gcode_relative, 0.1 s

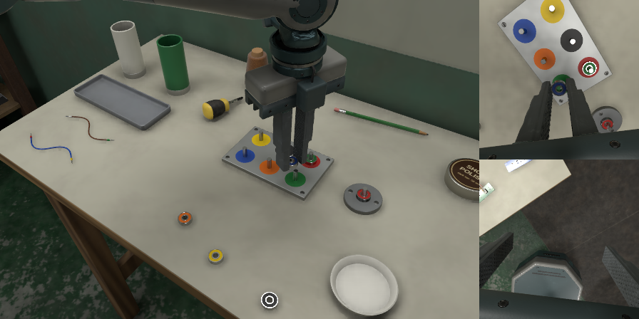R 711 3 1017, 0 0 -100, 0 -100 0, 128. L 614 599 853, 0 0 -100, 97 26 0, 21. Camera 453 177 1293, 13 70 -70, 97 -23 -5

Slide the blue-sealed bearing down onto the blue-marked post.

T2 G91 G1 X-12.0 Y14.3 Z-0.1 A0.0 B0.0 C0.0 S0.0
